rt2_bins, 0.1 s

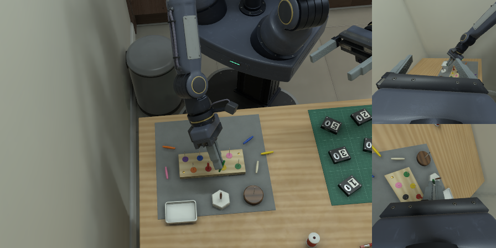R 533 224 99, 34 59 -73, 81 22 55, 6. L 284 373 343, 93 -36 -7, -36 -84 -40, 110. Camera 987 503 1159, -41 -34 -85, -57 82 -5

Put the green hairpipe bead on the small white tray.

0 138 125 126 113 107 149 241 128 128 128 128 128 128 0
